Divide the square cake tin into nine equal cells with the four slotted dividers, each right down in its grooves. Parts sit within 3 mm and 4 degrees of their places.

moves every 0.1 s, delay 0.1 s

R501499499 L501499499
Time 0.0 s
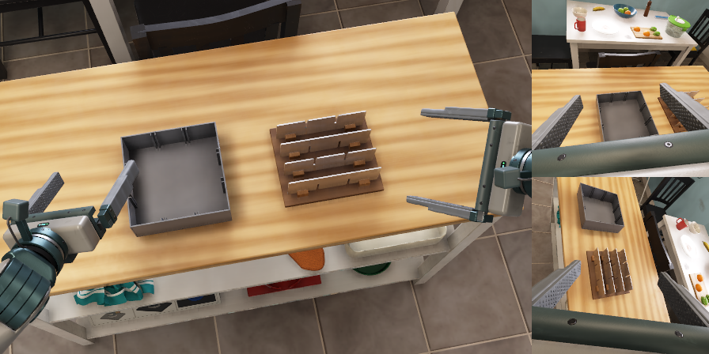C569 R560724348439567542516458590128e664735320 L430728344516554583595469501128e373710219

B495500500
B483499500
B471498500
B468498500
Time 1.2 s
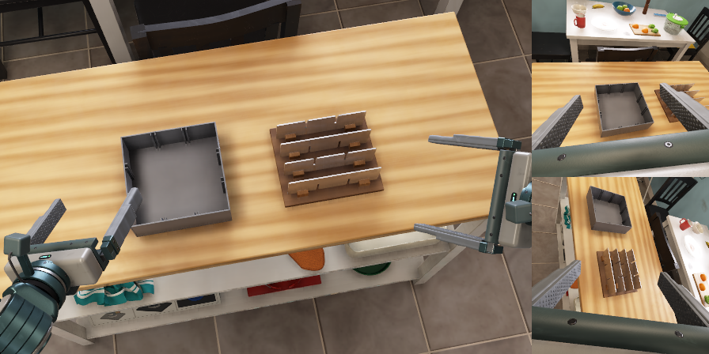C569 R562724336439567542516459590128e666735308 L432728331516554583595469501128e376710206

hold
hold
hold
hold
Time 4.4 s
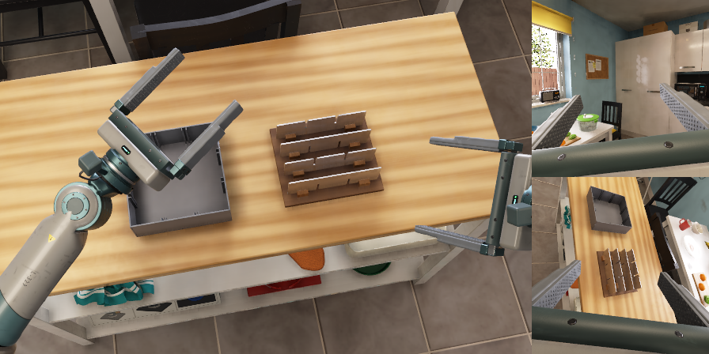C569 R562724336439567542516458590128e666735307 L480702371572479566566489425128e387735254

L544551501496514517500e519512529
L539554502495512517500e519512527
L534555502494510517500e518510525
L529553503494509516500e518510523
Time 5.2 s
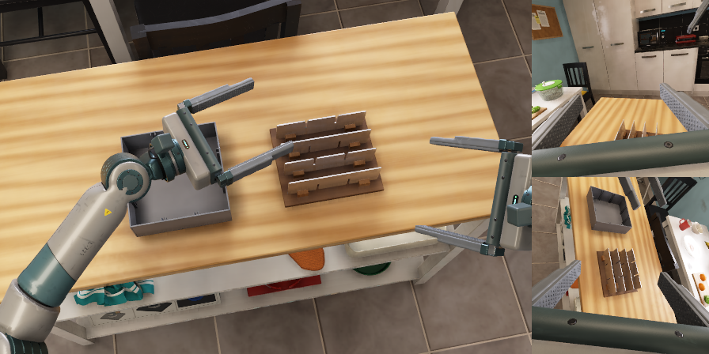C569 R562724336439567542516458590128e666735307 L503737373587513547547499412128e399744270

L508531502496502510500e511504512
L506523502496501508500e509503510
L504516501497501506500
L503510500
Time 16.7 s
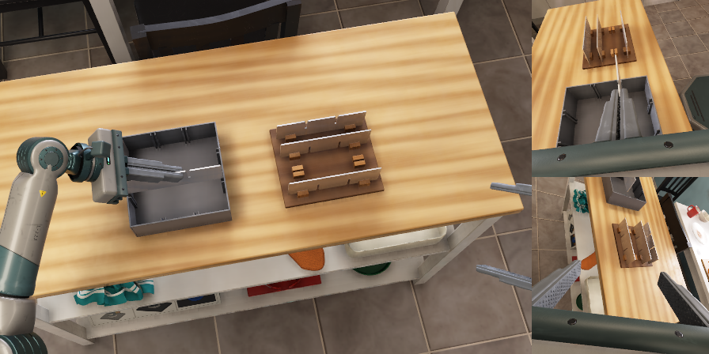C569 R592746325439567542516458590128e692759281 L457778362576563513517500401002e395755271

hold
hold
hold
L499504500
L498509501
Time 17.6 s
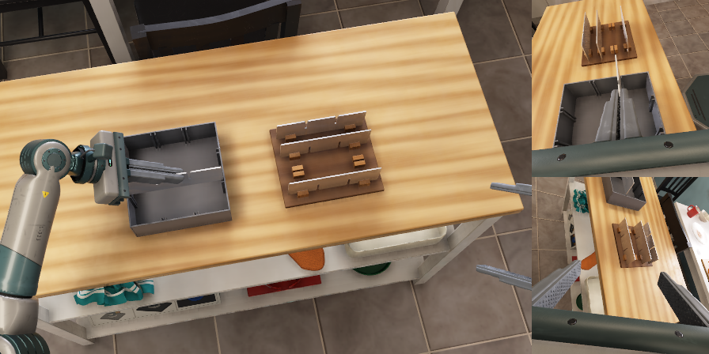C569 R592746325439567542516459590128e692759281 L457783363576563513517500401002e395757271

L500516499500499499500
L500523499
L500527499e501510499
L500529499500500500500
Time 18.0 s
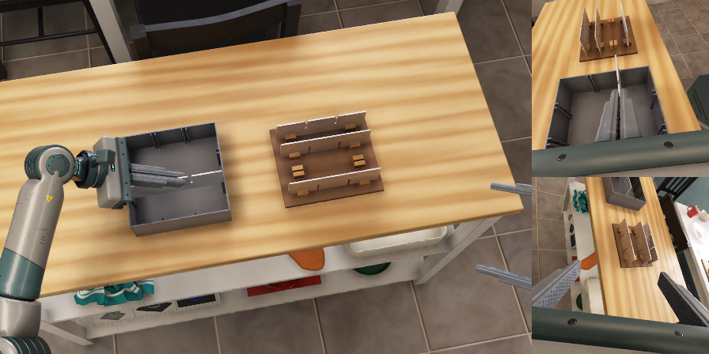C569 R592746324439567542516458590128e692759281 L457789363577563514517500402002e395759270

L500527498
L500524498
L500518499
L500513499
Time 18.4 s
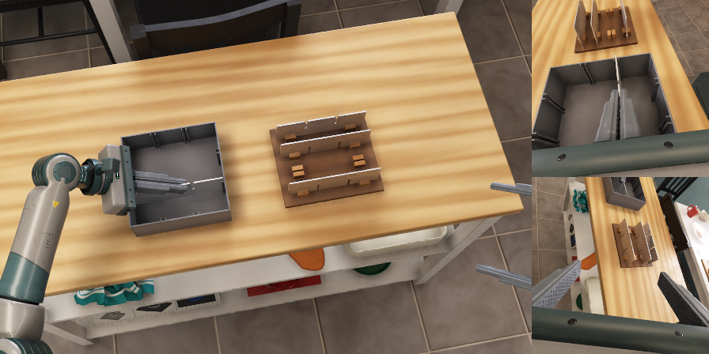C569 R592746325439567542516459590128e692759281 L457798363577563513517500402002e395763269

hold
hold
hold
L500499499
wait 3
L500499499500500500522
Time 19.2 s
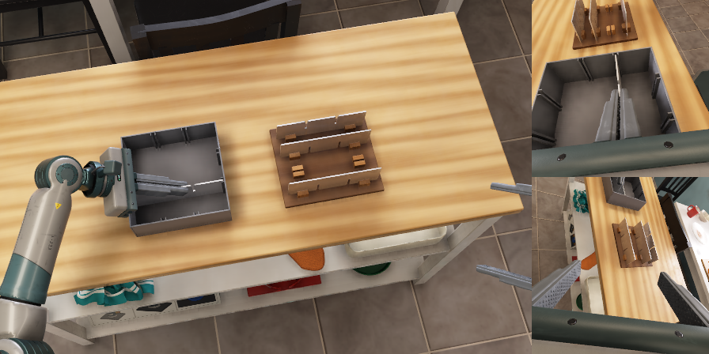C569 R592746325439567542516459590128e692759281 L457800363577563513517500402002e395764269

hold
hold
hold
L501498499
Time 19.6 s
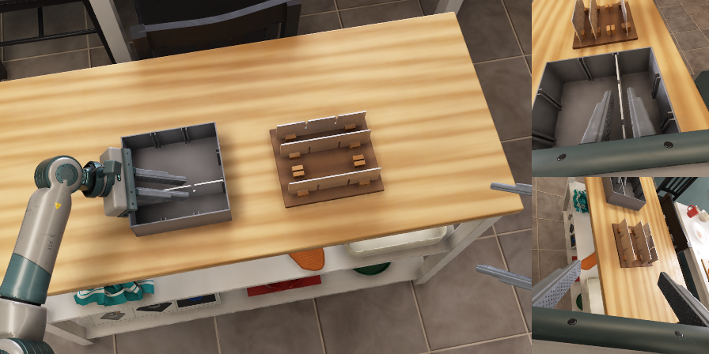C569 R592746325439567542516459590128e692759281 L457800363577563513517500402024e395764269

L501491499
L501482499
L503466500
L507452502
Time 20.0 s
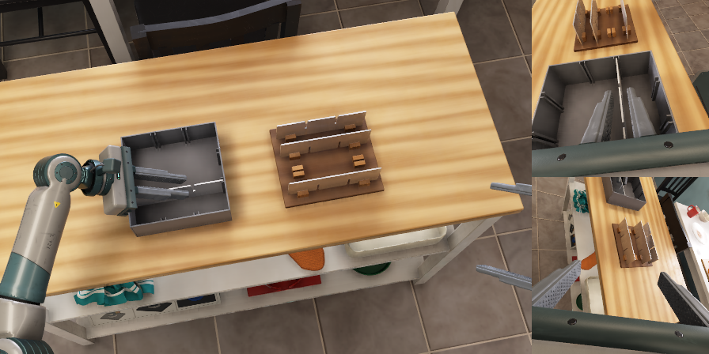C569 R591746325439567542516459590128e692759281 L457797363577563513518500402024e395763269

L521451509500500499500
L538461516
L553477523
L561490527500500499500
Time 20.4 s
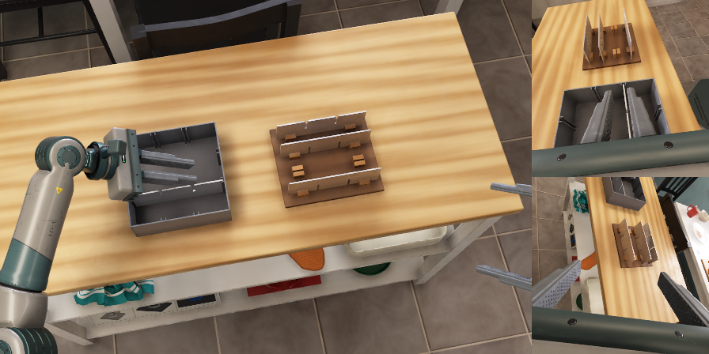C569 R592745324439567542516458590128e692759281 L465783366577562513517499402024e397758274

L564498529
L565501529501500499500
L565502529501500499500e539500537
L565502529
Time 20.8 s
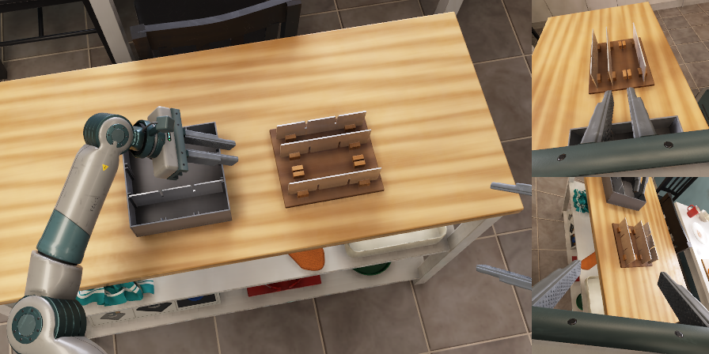C569 R592746325439567542516459590128e692759281 L486782376578562513517499401024e408758286

L565502529501499499500
L565503529501500499500
L565502529
L565502529501499498500
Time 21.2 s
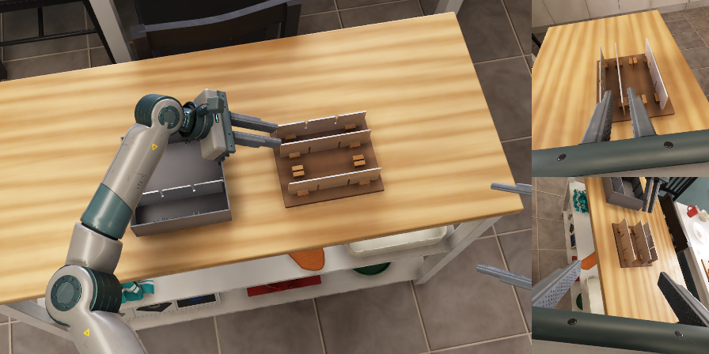C569 R592746325439567542516458590128e692759281 L507784386578561513517499401024e422758298

L565502529
L564503529
L561502528
L557502525501500499500
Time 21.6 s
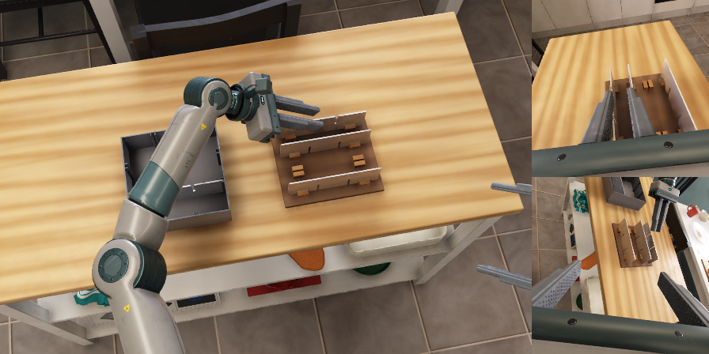C569 R592746325439567542516458590128e692759281 L529785396579560513517499401024e441757308

L545501520
L533501514
L519500508
hold
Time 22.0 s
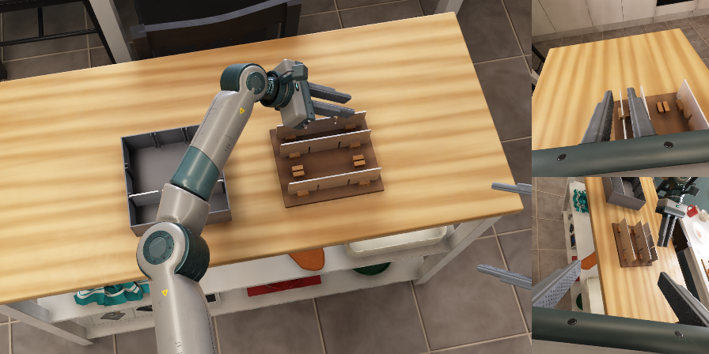C569 R592746325439567542516459590128e692759281 L544785403580559513516499401024e459755315

hold
hold
hold
hold
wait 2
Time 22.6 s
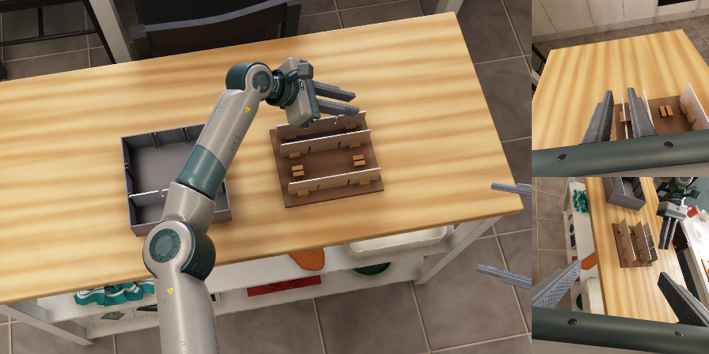C569 R592746325439567542516459590128e692759281 L546786404580559513517500401024e462755315

L498499498
hold
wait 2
L495504497
L490510497
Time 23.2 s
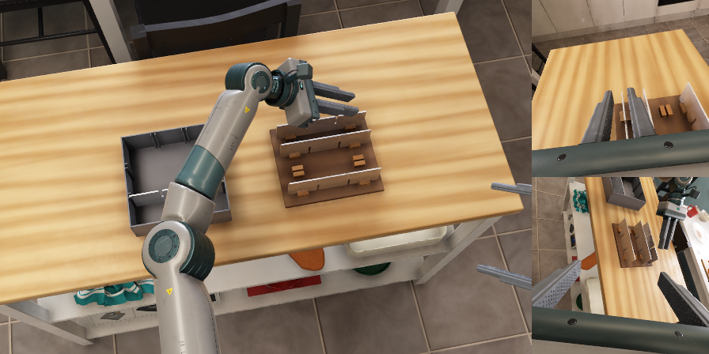C569 R592746325439567542516459590128e692759281 L545786404580559514517500401024e461755315

L484517496500499500500
L480522495
L477525494
L478525493
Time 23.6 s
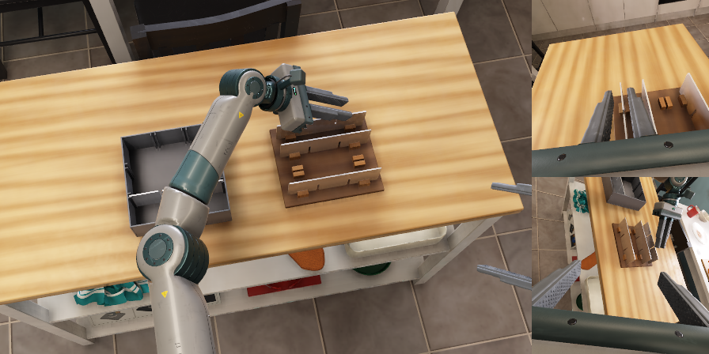C569 R592746325439567542516459590128e692759281 L541791403579559514518500402024e458758314

L481521494
L486516495
L491509497
L495504498
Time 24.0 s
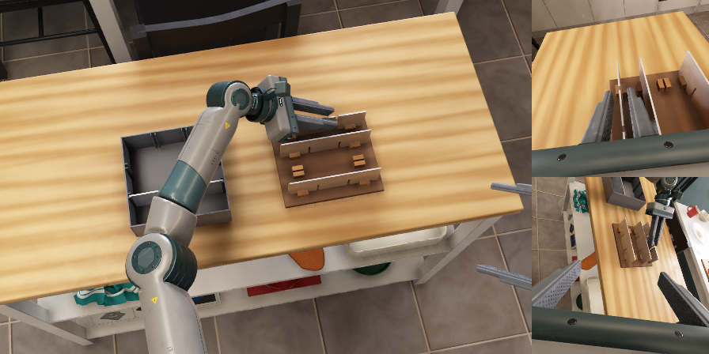C569 R592746325439567542516459590128e692759281 L535798402579559514518500402024e453763312

hold
hold
L499499498500500500476
hold
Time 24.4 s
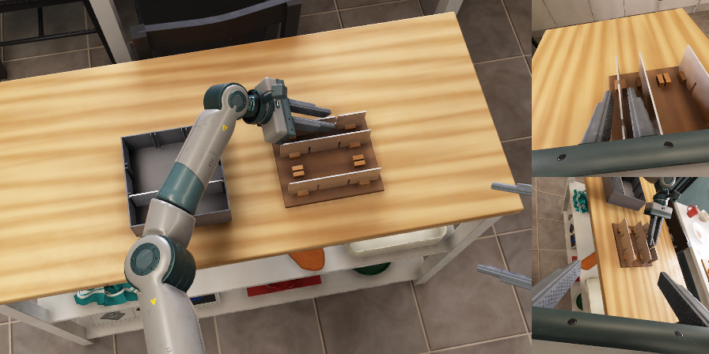C569 R592746325439567542516459590128e692759281 L534800402579559514518500402024e452764311

hold
hold
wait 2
L499490499
L499479499
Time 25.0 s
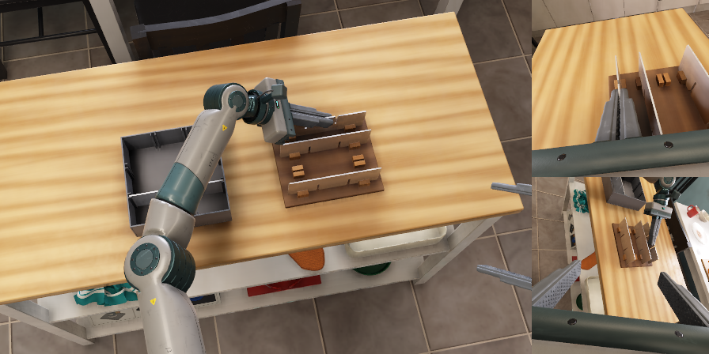C569 R592746325439567542516459590128e692759281 L534800402579559514518500402002e452764311

L499462499
L498450498
L491443496
L481443493
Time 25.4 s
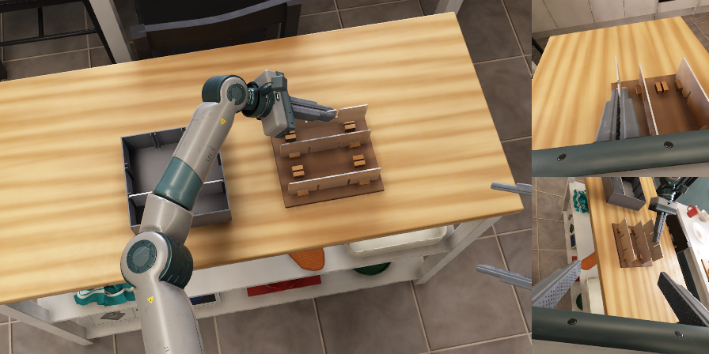C569 R592746325439567542516459590128e692759281 L534790402579559514518500402002e451759312

L464457488
L449473484
L440487482
L436494481500501499500
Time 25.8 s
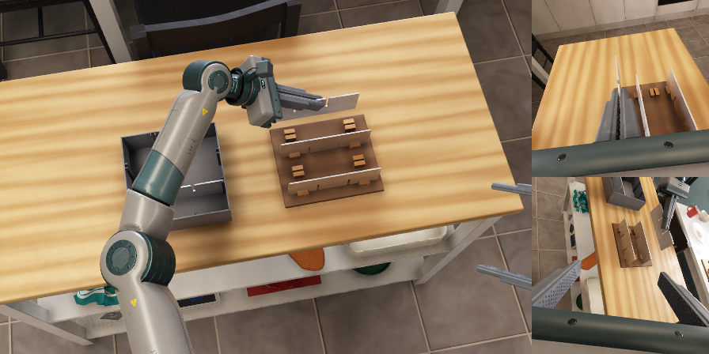C569 R592746325439567542516459590128e692759281 L524775399579559515518500402002e443751310

L435498480
L435499480
L435498480e464500477
L435498480e467498478
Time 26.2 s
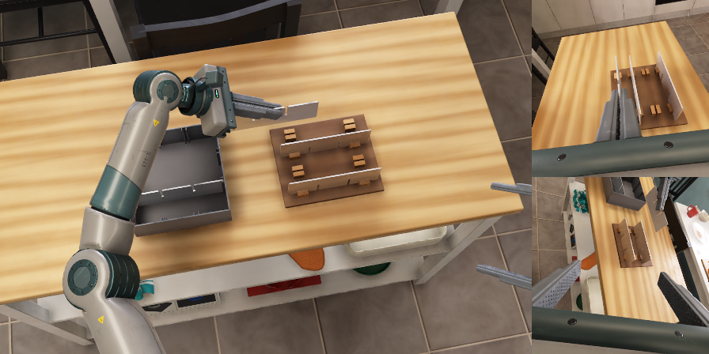C569 R592746325439567542516459590128e692759281 L503774393580559514518500402002e428753303

L434499480
L435500480
L435502480
L437505481
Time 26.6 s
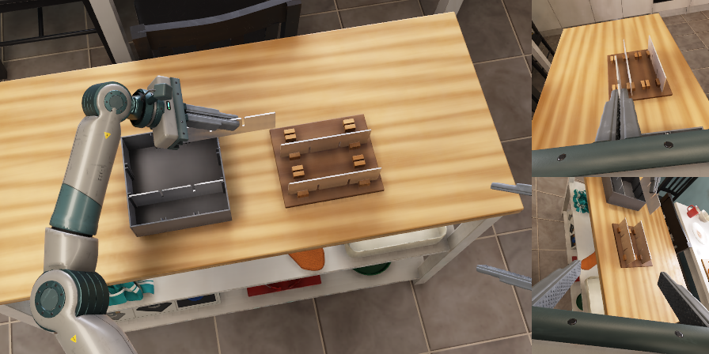C569 R592746325439567542516459590128e692759281 L482774387580559514518500402002e417752295

L441509482
L448511484
L460511487
L472510491
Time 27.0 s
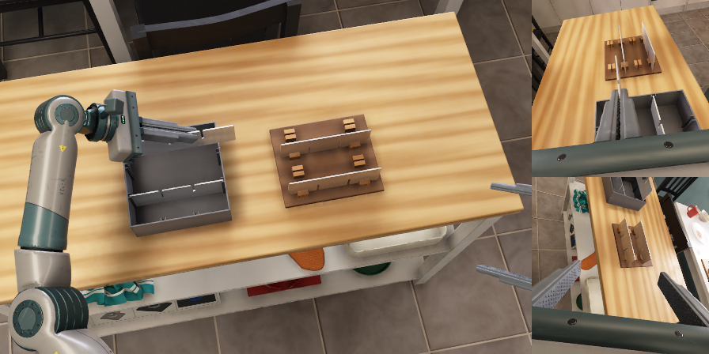C569 R592746324439567542516459590128e692759281 L462777382580559514517500402002e409753288

L485506495
L493503497
L498500498
hold
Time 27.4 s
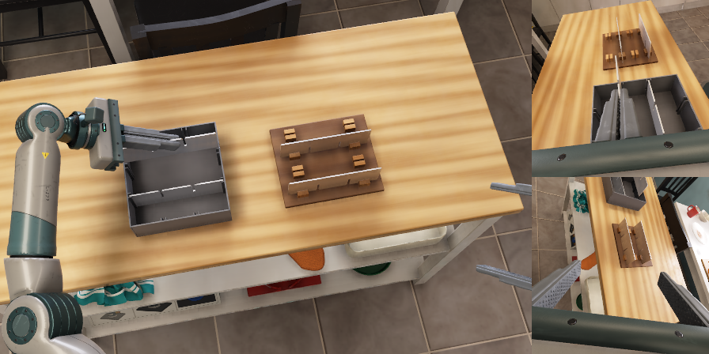C569 R592746325439567542516459590128e692759281 L454779380580559514517500401002e407754286

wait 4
L501498499
hold
hold
L501505499
L501510498
L501513498
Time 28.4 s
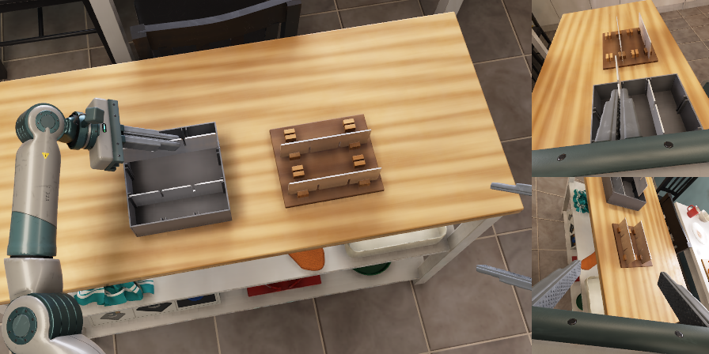C569 R592746324439567542516458590128e692759281 L455780380580559514517500402002e407754286

L500511498
L500510499
L500512499
L500517499
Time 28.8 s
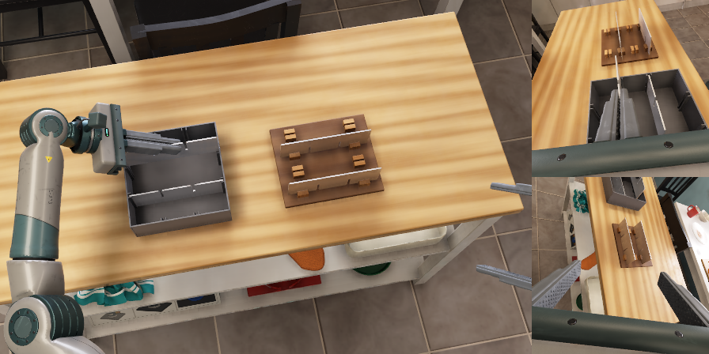C569 R592746325439567542516459590128e692759281 L454785379580559514517500402002e407757286

L501524499
L501527499
L501529499
L501527498
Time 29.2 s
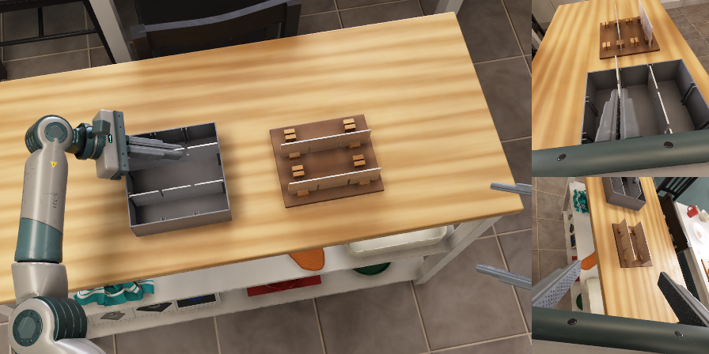C569 R592746325439567542516459590128e692759281 L454793380580559514517500402002e408760285

L501523498
L501517499
L501511499
L501506499
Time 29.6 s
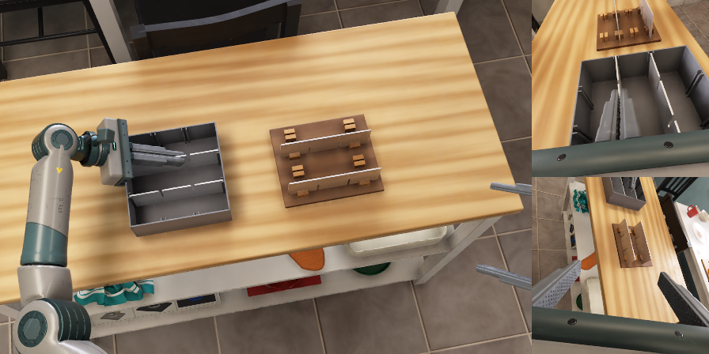C569 R591746325439567542516459590128e692759281 L454800379580559514517500402002e408764285

hold
hold
L501500499501500500522
hold
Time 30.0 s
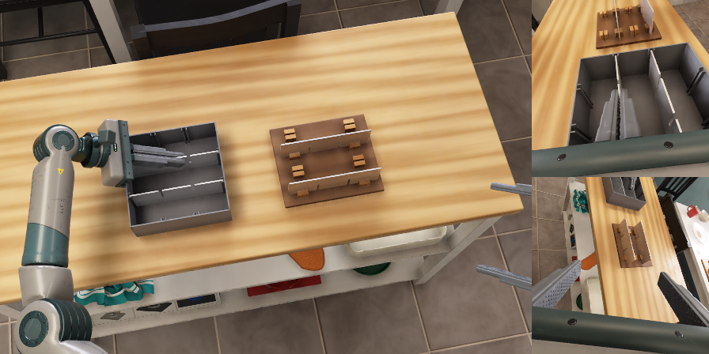C569 R592746324439567542516458590128e692759281 L454801379580559514517500402003e409765285

L500500499
L499499499500500500500
L500497498
L500489499
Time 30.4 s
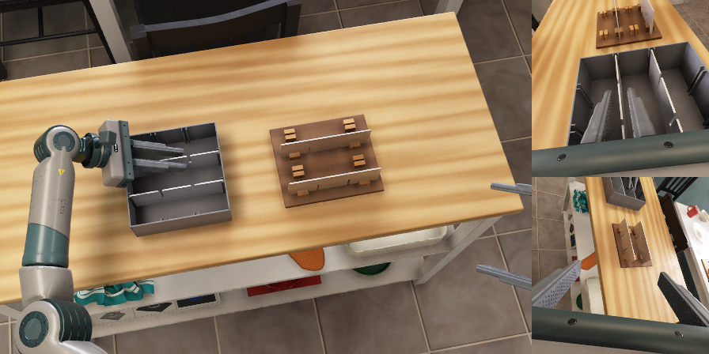C569 R592746325439567542516459590128e692759281 L455802380579559514517500402024e408765285

L501478499
L503461498
L510450497
L526452496500500501500e498479504
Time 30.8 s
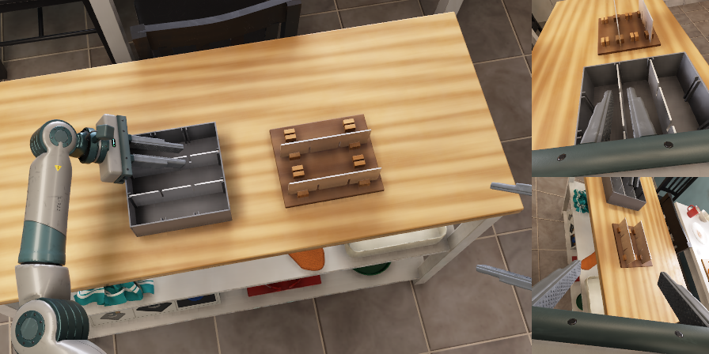C569 R592746325439567542516459590128e692759281 L455794379579559514517500401024e408762285

L544464495e500487503
L559480494e503495505
L567492493
L570498492500500500500
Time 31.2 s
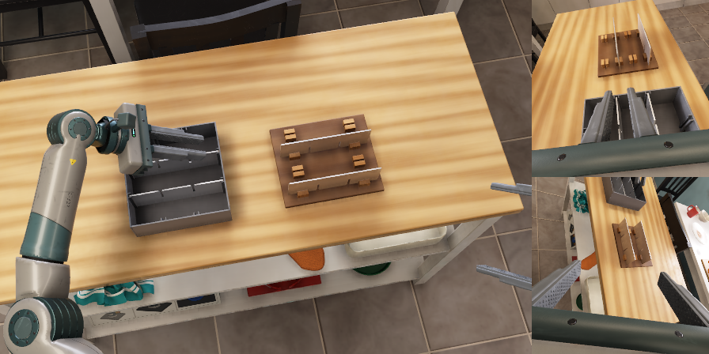C569 R592746324439567542516458590128e692759281 L470783378579560514517500402024e407757285

L571502491500500501500
L571502491
L571502492
L571502492500500500500
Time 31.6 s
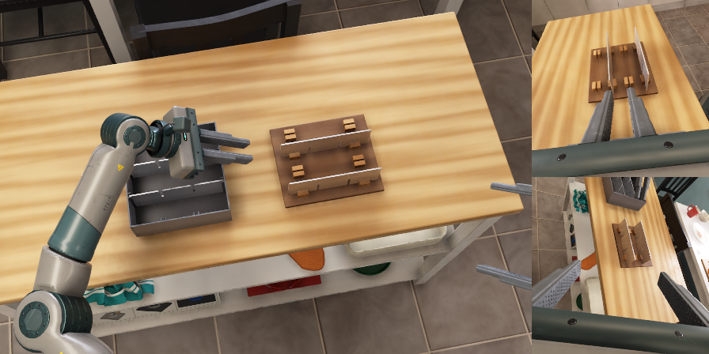C569 R592746325439567542516459590128e692759281 L493783376578561514517500402024e410759288

L571502492
L570501492500500501500
L570502491
L571502491e532496524
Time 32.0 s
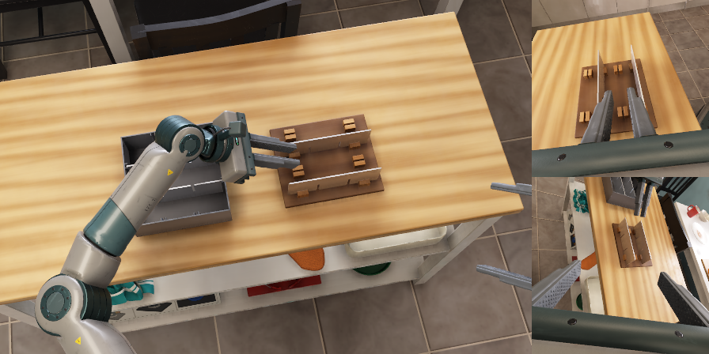C569 R592746325439567542516459590128e692759281 L517785374577562514517500402024e417760294

L570502492500500501500e535496524
L566502492e536497523
L560501493e535497521
L547501494
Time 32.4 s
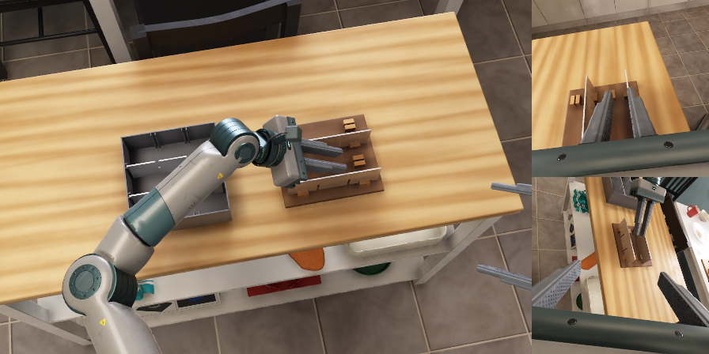C569 R592746325439567542516459590128e692759281 L540786372576563513517500401024e428759302

L534500495
L518500497
L508499498
hold
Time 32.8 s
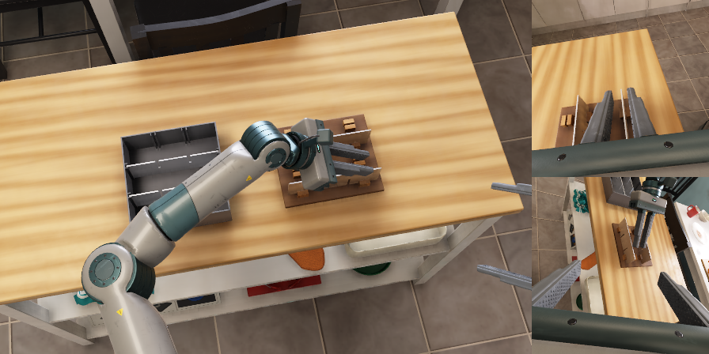C569 R592746325439567542516459590128e692759281 L551786370576563513517500402024e436758306

hold
hold
L495505498
L490511497
L483518496500500501500
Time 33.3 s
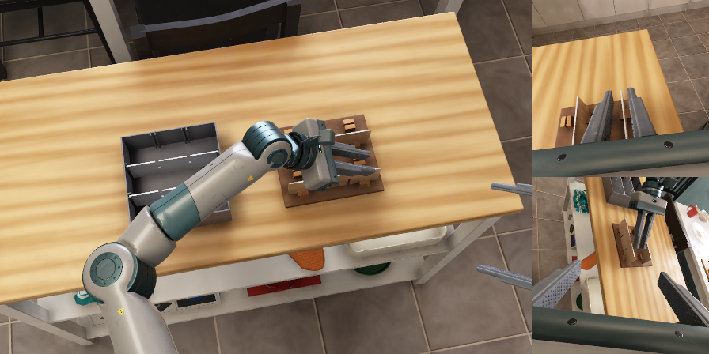C569 R592746325439567542516459590128e692759281 L551786370576563513517500401024e436758306

L479523495
L477525495
L478525495
L482521496
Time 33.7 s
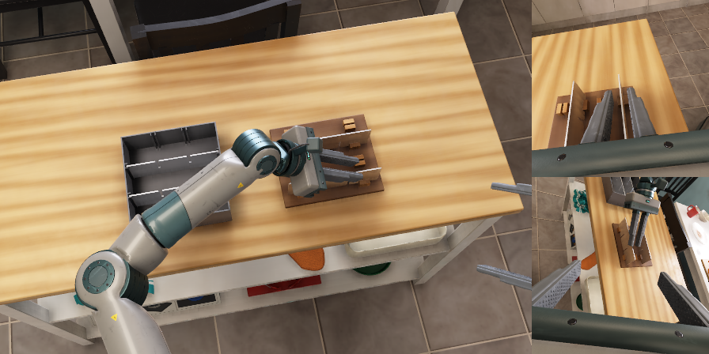C569 R592746325439567542516459590128e692759281 L545794369576564513517500402024e432762303

L486516497
L491510497
hold
hold
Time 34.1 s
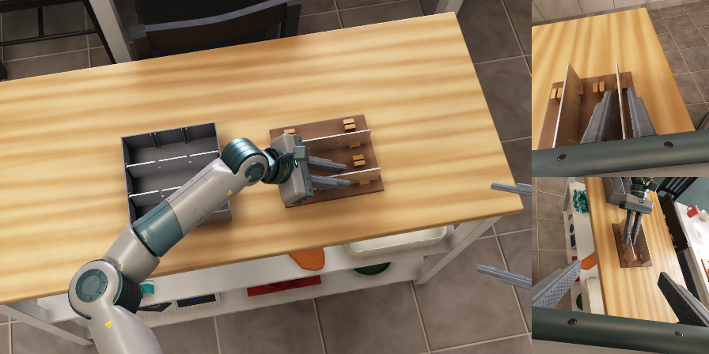C569 R592746325439567542516459590128e692759281 L540800369576564513517500401024e428766300

hold
L499499499500500500476
hold
hold
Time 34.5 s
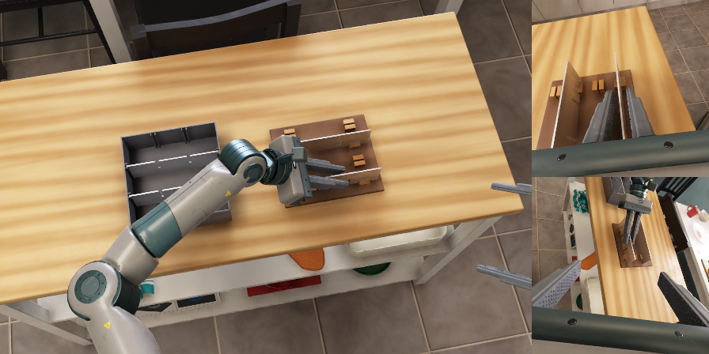C569 R592746325439567542516459590128e692759281 L540800368576564513517500401006e428766300

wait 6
L499499499
hold
hold
L498490499
L499479499
L499463499
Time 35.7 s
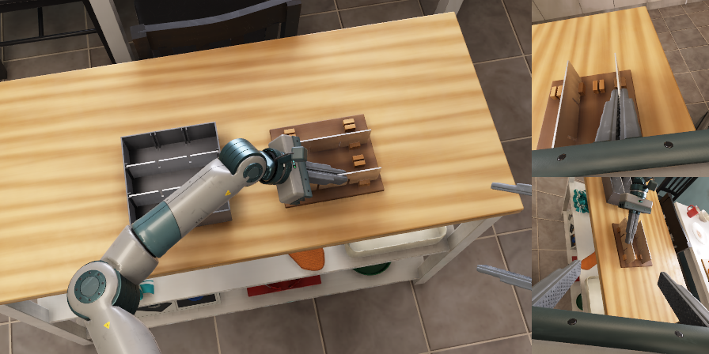C569 R592746325439567542516459590128e692759281 L540799368576564513517500402002e428766300

L499453499501499500500
L496450500501493500500
L492453502500487500500
L483460503500481499500
